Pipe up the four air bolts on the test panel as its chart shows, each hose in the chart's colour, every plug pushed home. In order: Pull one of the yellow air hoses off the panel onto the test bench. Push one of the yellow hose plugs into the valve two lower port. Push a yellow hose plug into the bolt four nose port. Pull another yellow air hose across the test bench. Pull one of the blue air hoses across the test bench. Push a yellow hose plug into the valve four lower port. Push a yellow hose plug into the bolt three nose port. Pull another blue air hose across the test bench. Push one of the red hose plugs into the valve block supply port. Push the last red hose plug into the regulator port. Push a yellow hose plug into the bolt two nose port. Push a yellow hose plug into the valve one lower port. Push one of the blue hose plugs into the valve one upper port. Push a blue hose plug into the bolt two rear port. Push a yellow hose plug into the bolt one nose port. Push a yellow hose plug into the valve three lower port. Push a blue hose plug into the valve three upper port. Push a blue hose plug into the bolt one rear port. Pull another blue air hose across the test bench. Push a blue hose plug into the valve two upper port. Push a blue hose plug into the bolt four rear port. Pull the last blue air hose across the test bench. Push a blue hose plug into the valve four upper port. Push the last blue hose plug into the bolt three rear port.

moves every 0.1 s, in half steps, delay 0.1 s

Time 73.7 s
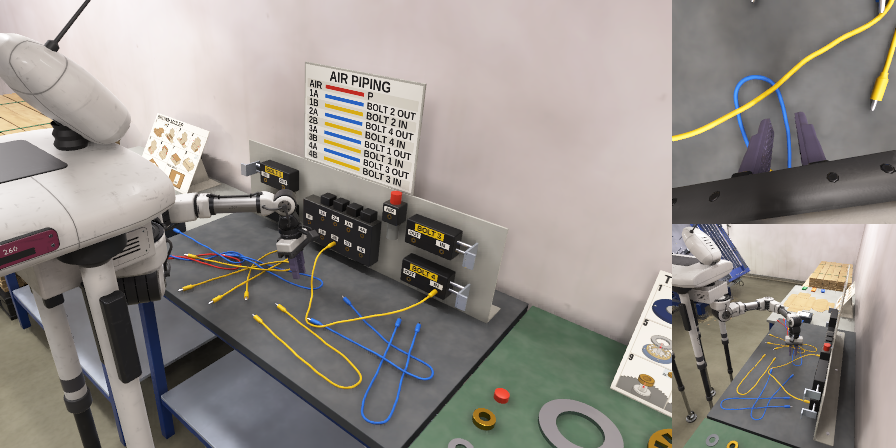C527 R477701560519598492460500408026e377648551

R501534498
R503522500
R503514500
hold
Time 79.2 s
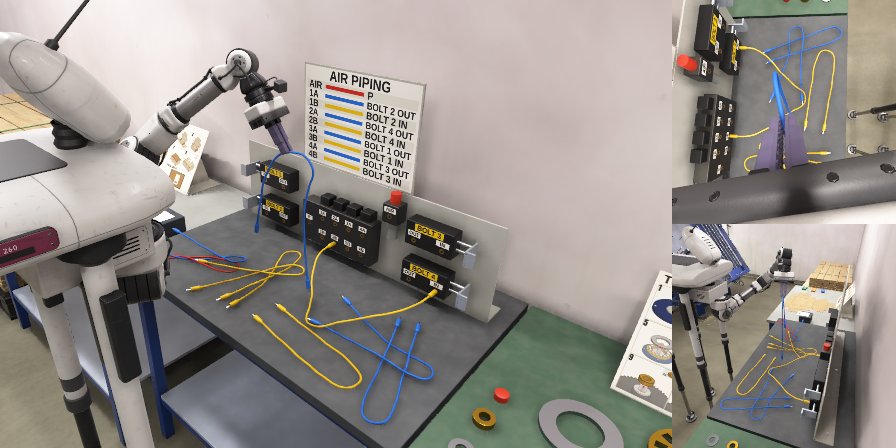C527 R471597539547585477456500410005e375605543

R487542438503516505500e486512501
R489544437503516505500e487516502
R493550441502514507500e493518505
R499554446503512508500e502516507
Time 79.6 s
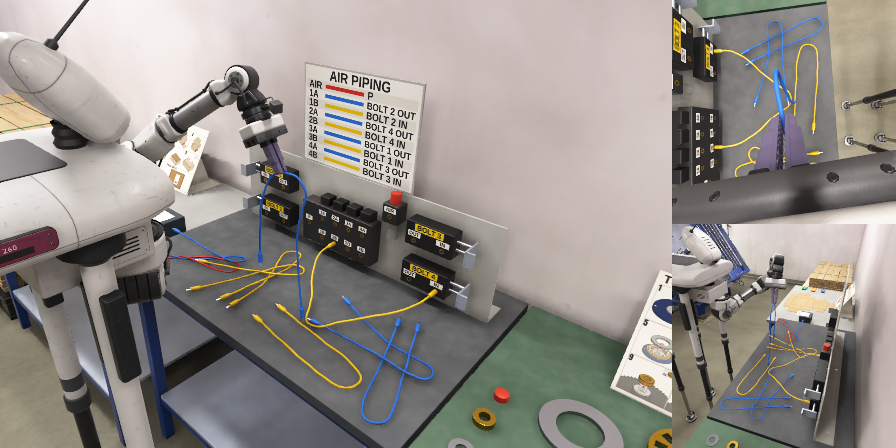C527 R468606525540588474446500416005e372608544

R507560453505510507500e505514507
R513564458505510507500e509512508
R517566459505508507500e515508508
R520568459506506508500e520504507
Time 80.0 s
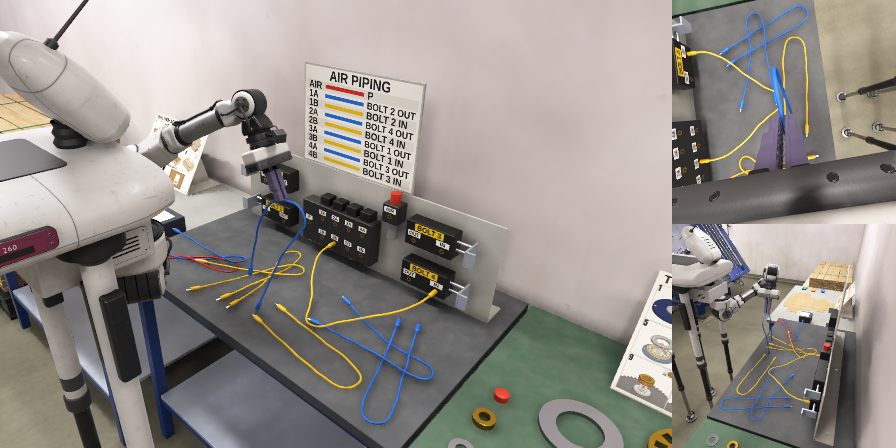C527 R470620515533591475440500420005e373611545

R528564456506504508500e530498508
R536560452505504507500e542490507
R546556447505502507500e554482505
R554554444505500507500e567476503
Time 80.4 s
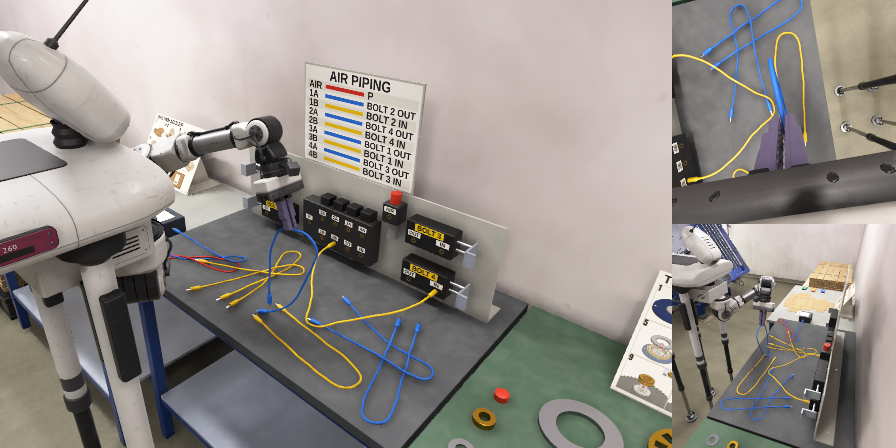C527 R477633505527594477437499422005e380611547

R558552442506500505500e578478502
R557552441506500505500e593504509
R557554441505500504500e597510505
R558558442505500504500
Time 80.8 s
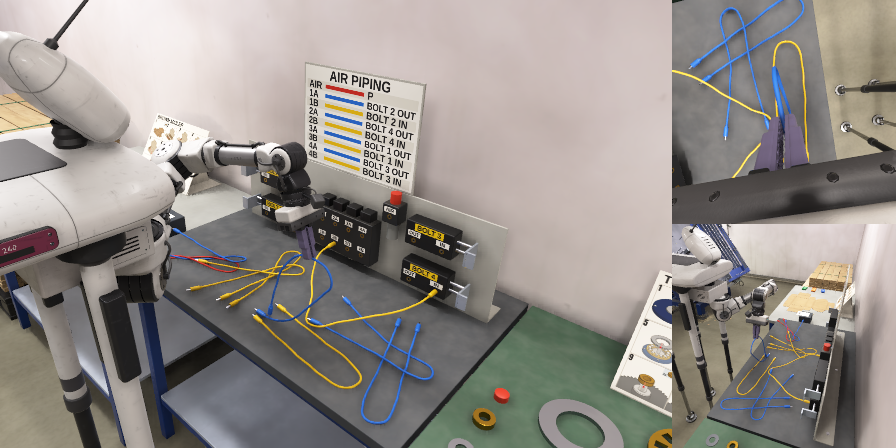C527 R489645492522596481437500422005e397608548

R556564445505500504500e592512495
R554568447505500504500e597532495
R553574448505498504500
R552578450505498504500
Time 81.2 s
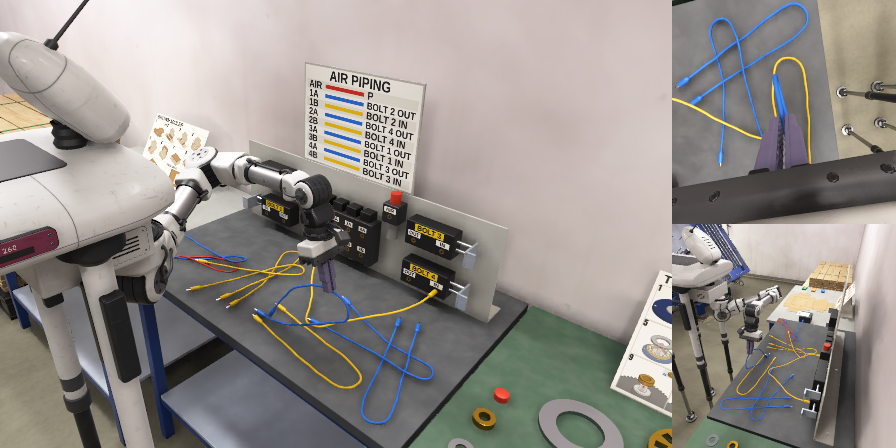C527 R501660480519597484437500422005e418611547

R551576451503500503500
R549578453503500503500
R545582457e571524474
R541582462502500501500e562526475
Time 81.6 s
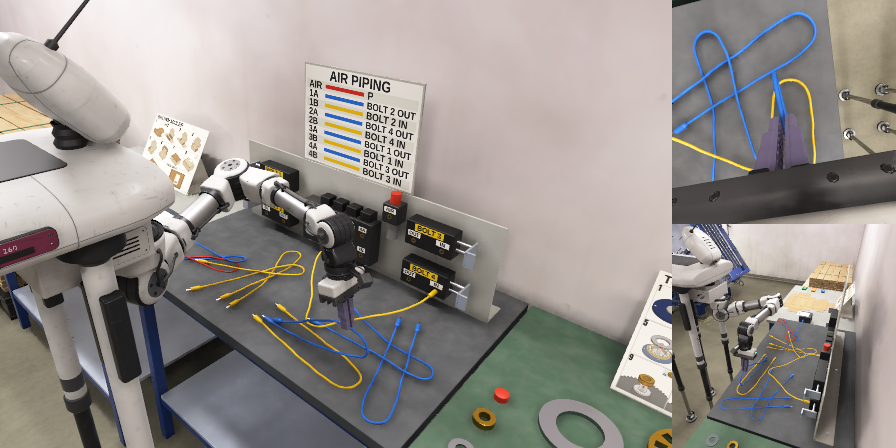C527 R512677470516598487437500422005e437617542

R537584466e554534478
R535584469e551544478
R533582471e547542477
R531576471e541538477
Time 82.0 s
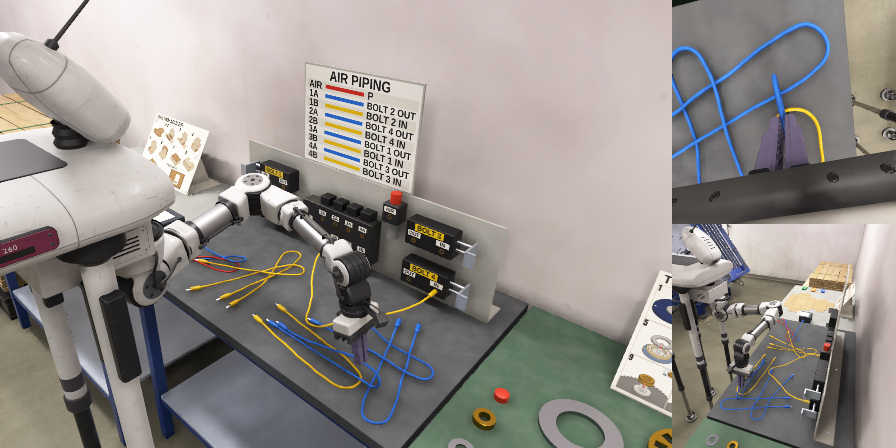C527 R520695462515598487437499422005e449624537

R521558479
R513536488500500500518
R507518495
hold
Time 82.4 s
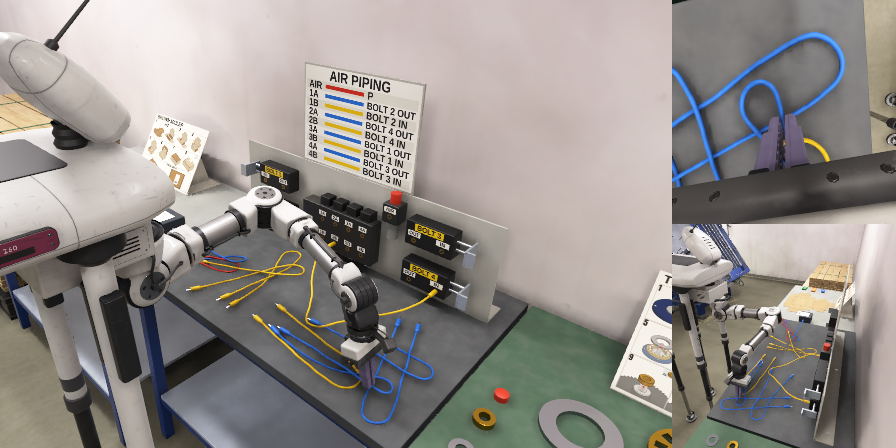C527 R525706458515598487437499422008e456631533

hold
R500496500
R499484502
R496466505
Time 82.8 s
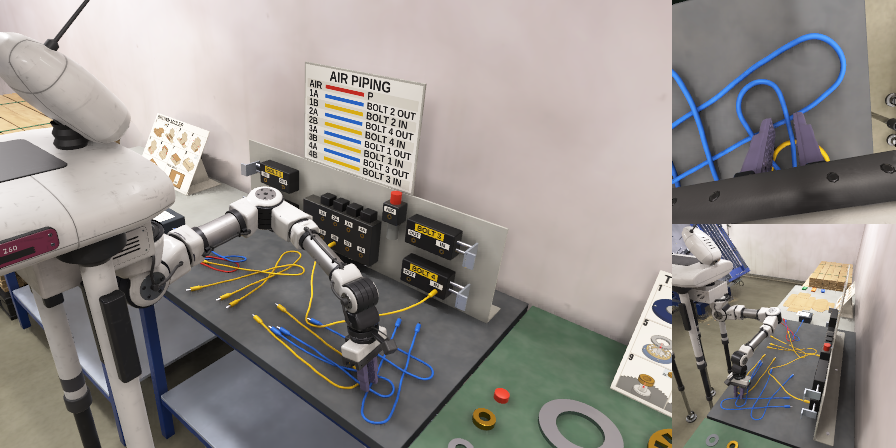C527 R525705458516598487437500422023e457631533

R491442508e482464508
R488428511
R489438509
R493458505500500500500
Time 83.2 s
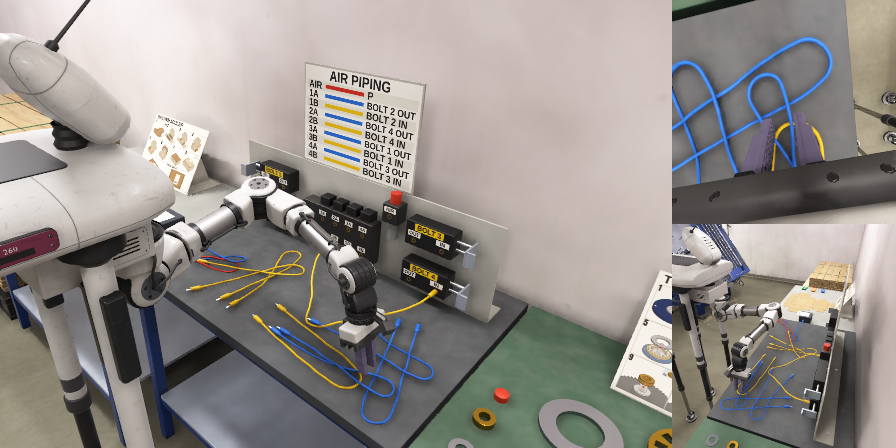C527 R523693460516598487437500422023e454625534

R497478503
hold
hold
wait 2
R485498511498506499500
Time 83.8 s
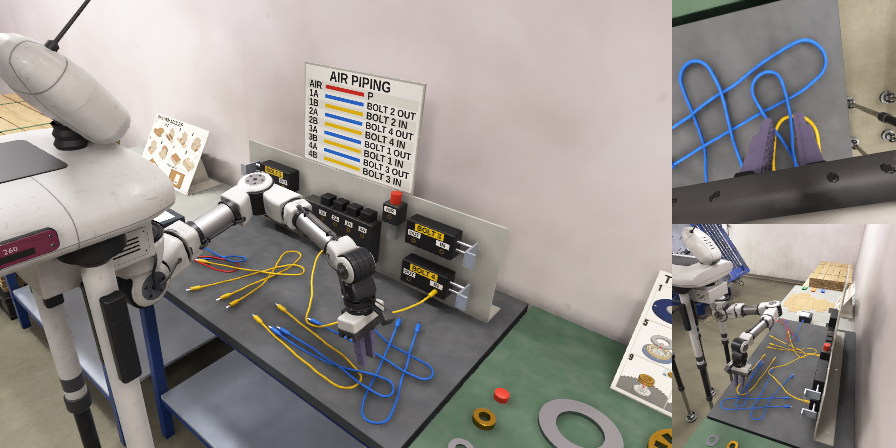C527 R522689460516598487437500422023e452623535

R468496525498514499500e464500527
R442492548497526497500e427500548
R421488564495536496500e398512559
R407488573493540496500e374522562
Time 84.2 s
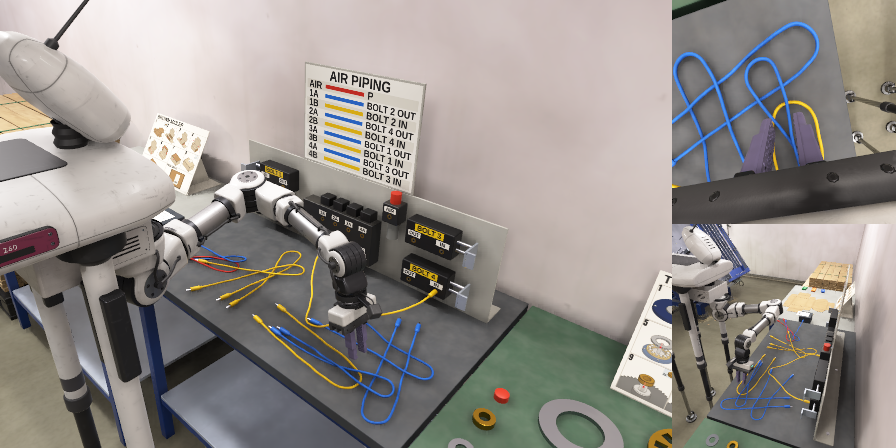C527 R515688466516598484429500429023e443623540

R403490577493544496500e366528553
R402494579493546496500e363536542
R402496579493544496500e364542528
R399500579493544499500e366546516
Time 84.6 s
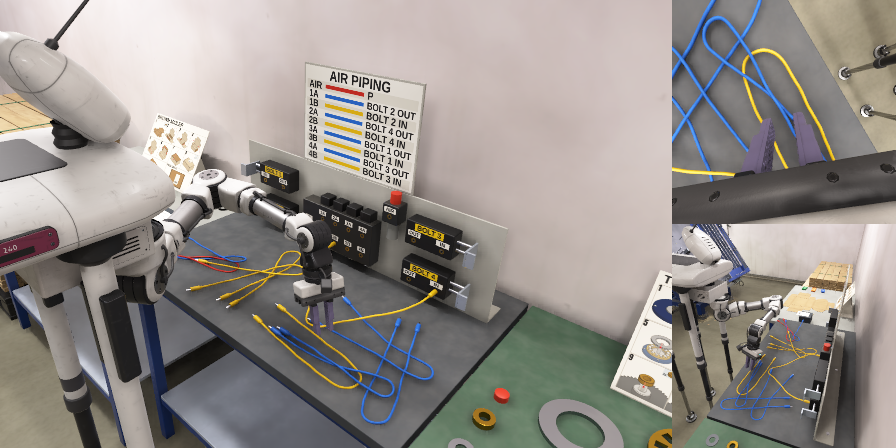C527 R495686483513596475411500455023e415629552

R399500579493546499500e368542505
R401500580492546501500e381538494
R401498580492546501500e391532485
R399500582492546501500e401526480
